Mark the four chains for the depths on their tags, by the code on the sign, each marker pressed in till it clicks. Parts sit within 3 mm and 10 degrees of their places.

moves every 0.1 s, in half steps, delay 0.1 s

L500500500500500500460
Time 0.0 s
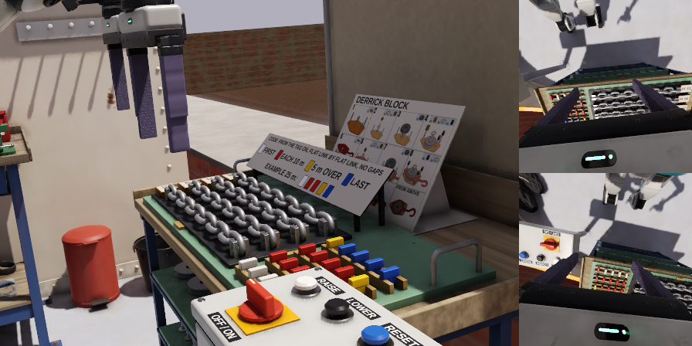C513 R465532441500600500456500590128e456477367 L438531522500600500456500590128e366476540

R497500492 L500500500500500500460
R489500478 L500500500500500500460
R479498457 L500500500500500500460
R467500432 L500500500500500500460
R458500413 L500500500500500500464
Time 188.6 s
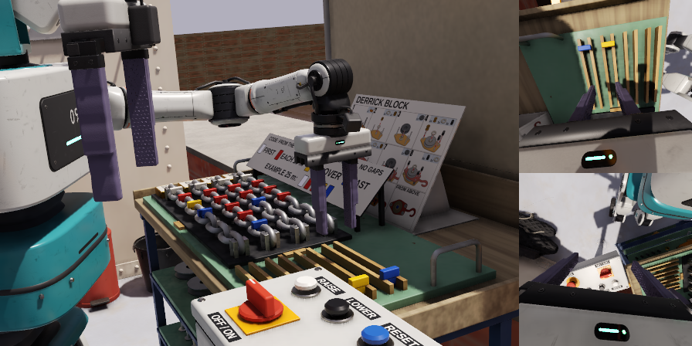C513 R464532391500600500508500600128e427489330 L529587490499600500409500460048e483534547

L520520409
L516526435
L509526463
L504522484
L502516496
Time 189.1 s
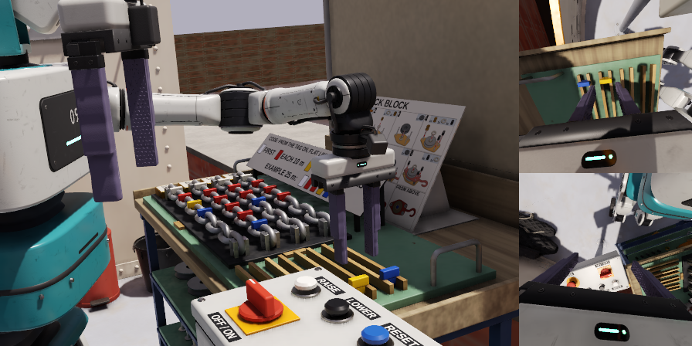C513 R464532391500600500508500600128e427489330 L533592469500600500409500460048e489535529

L501508498
hold
hold
L498518499
L498536499
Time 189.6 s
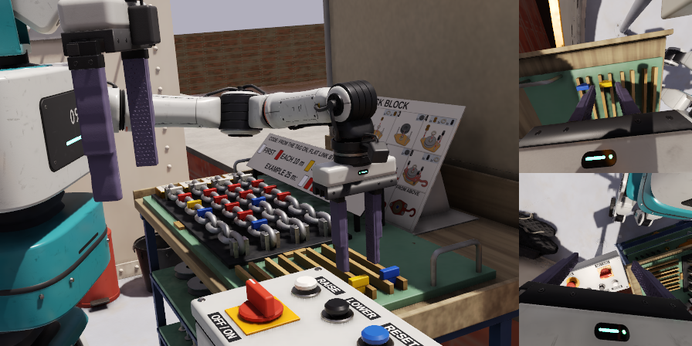C513 R464532391500600500508500600128e427489330 L533594468500600500408500460048e489536528

L500536500
L503526499
L501516498
hold
hold
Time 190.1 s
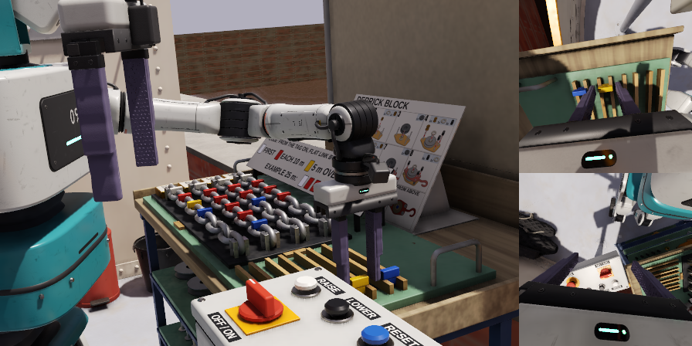C513 R464532391500600500508500600128e427489330 L533602468500600500408500460048e488539528

L500498500500500500460
L500498500500500500460
L500500500500500500460
hold
L500500500500500500467
hold
L500498500
L500486500
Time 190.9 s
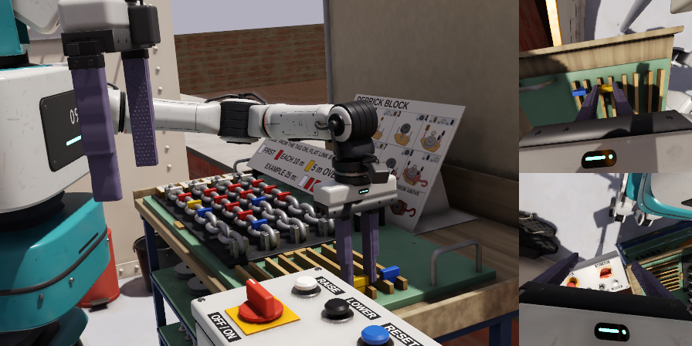C513 R464532391500600500508500600128e427489330 L533602468500600500408500460033e488539528

L499470502
L498446504
L497428512
L494430541
L488444571
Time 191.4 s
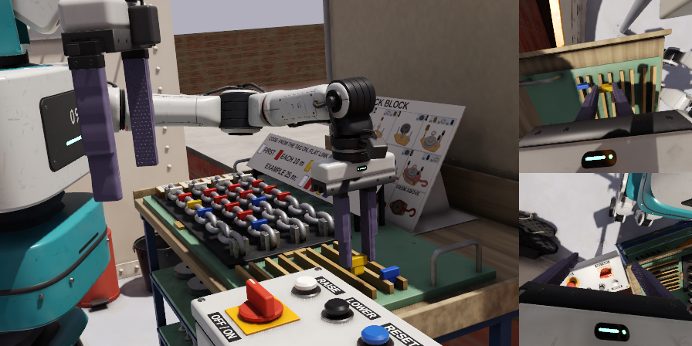C513 R464532391500600500508500600128e427489330 L533590469500600500408500460033e489534529

L485466589
L482486596
L480498600
L482500601
L483502599
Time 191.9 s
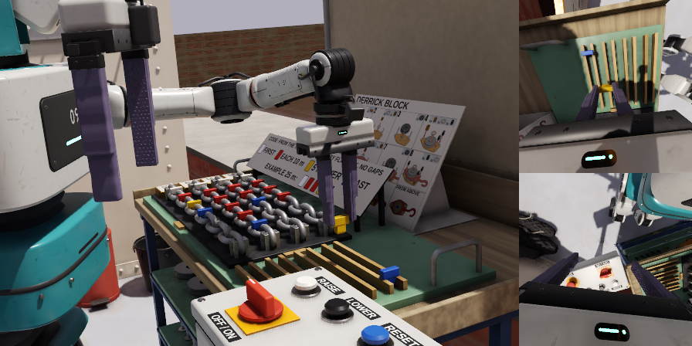C513 R464532391500600500508500600128e427489330 L529582493501600500408500460033e482531550

L483502599
L483500599
L482498601
L482500601
L482502601
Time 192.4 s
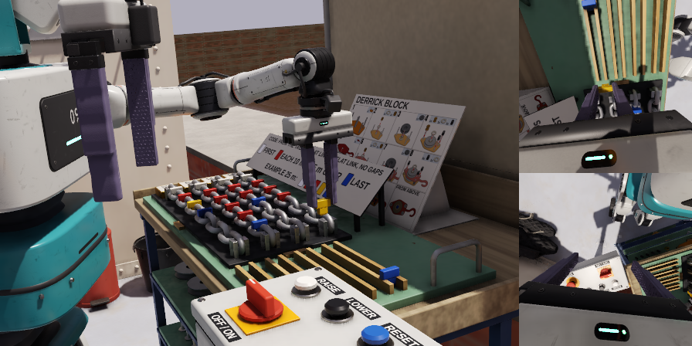C513 R464532391500600500508500600128e427489330 L525582521500600500408500460033e468531569

L483500599
L483500599
L482502601
L483504599
L485508589
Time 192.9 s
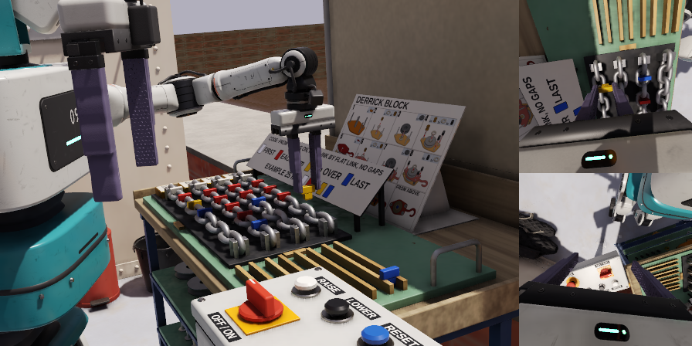C513 R464532391500600500508500600128e427489330 L520582549500600500408500460033e453530581

L486512576
L490514554
L495514533
L498514514
L500512506
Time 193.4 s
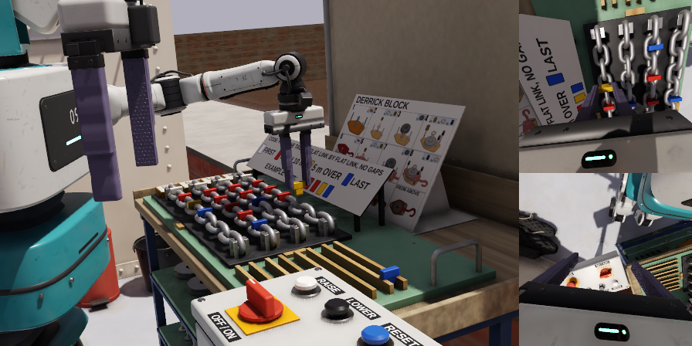C513 R464532391500600500508500600128e427489330 L517586567500600500408500460033e445530585

hold
hold
hold
L501514498
L501528498
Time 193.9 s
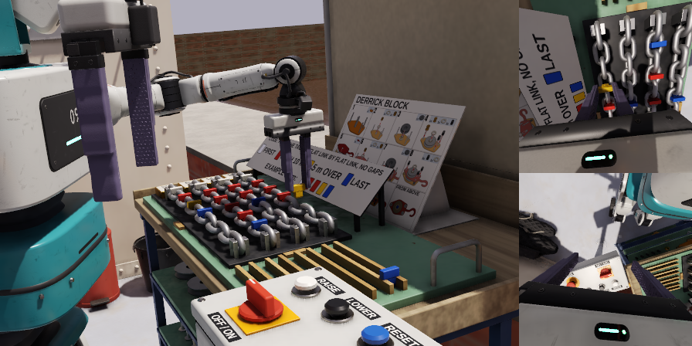C513 R464532391500600500508500600128e427489330 L517587568500600500408500460033e444530585

L501534498
L500534500
L498536499
L500536500
L500534500
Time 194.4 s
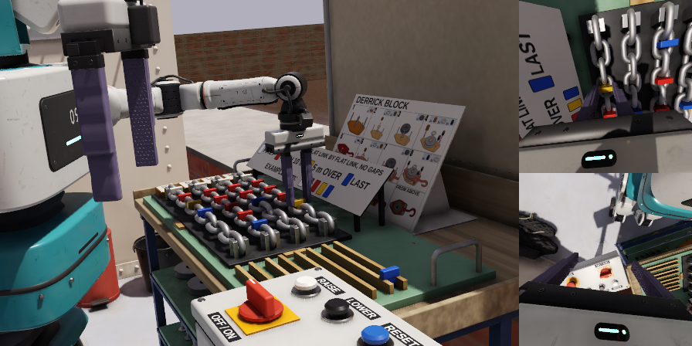C513 R464532391500600500508500600128e427489330 L517596567500600500408500460033e444532585

L499536502
L499520502
L499500502
L499496502
hold
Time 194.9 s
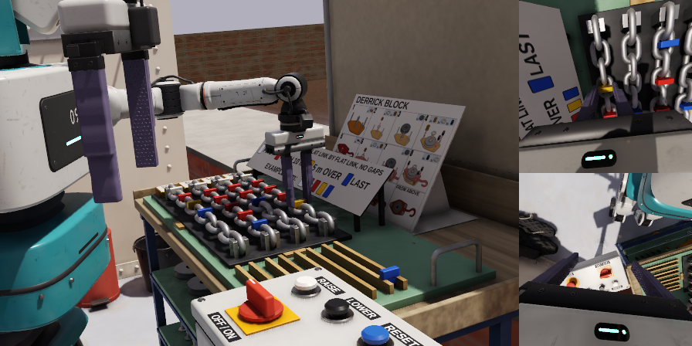C513 R464533391500600500508500600128e427489330 L517596567500600500408500460033e444532585

hold
hold
L500500500
hold
hold
hold
L500500500500500500515
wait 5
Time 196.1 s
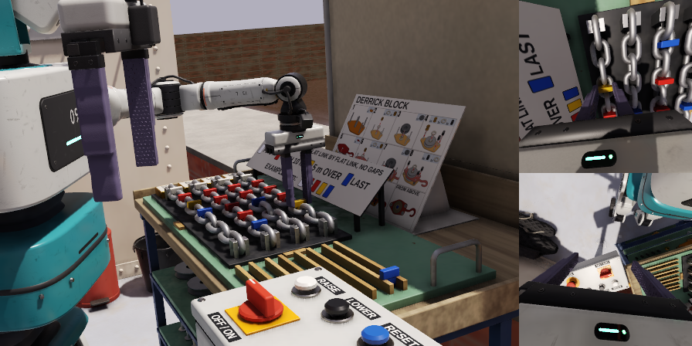C513 R464532391500600500508500600128e427489330 L517596567500600500408500460033e444532585

hold
hold
hold
L500488500
L502472496
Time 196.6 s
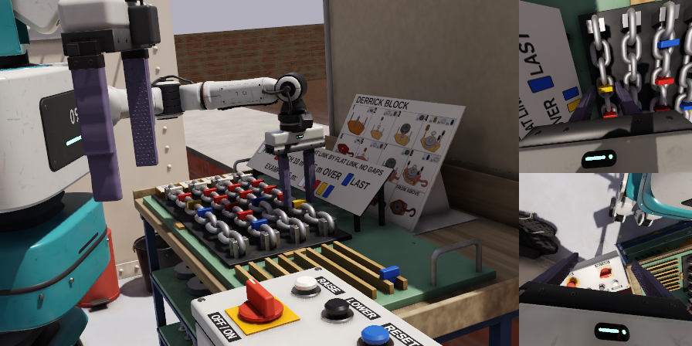C513 R464532391500600500508500600128e427489330 L517596567500600500408500460048e444532585

L508462475
L517460449
L527470425
L530486411
L533496405
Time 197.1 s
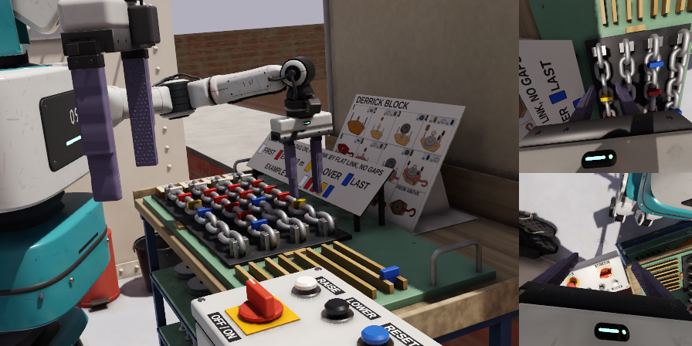C513 R464532391500600500508500600128e427489330 L521587554500600500408500460048e450532582

L534500403
L533500405
L533500405
L534500403
L534500403
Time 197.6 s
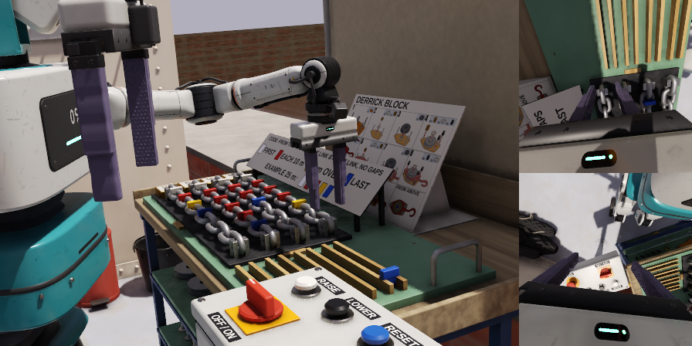C513 R464532391500600500508500600128e427489330 L530587528500600500408500460048e467534570

L534500403
L534500403
L533500405
L531500405
L534502403
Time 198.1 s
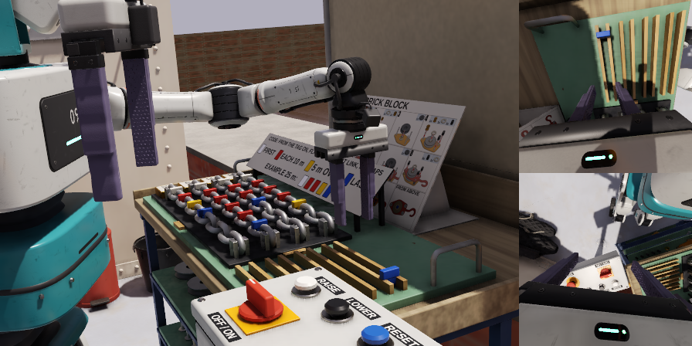C513 R464532391500600500508500600128e427489330 L539587501500600500409500460048e481535550

L533506405
L530512413
L527518425
L520524447
L510524470
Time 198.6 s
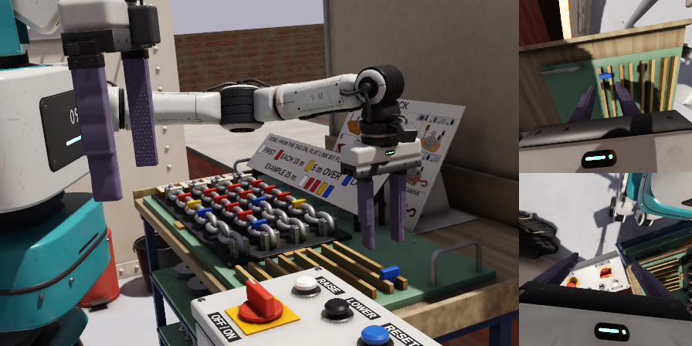C513 R464532391500600500508500600128e427489330 L547590477500600500408500460048e489533526

L505520489
L502514496
hold
hold
hold
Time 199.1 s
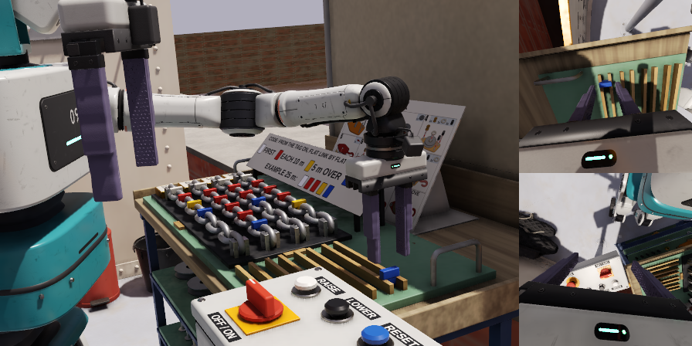C513 R464532391500600500508500600128e427489330 L547594475500600500408500460048e490535522

L501518498
L501536498
L501536498
L501526498
L501514498
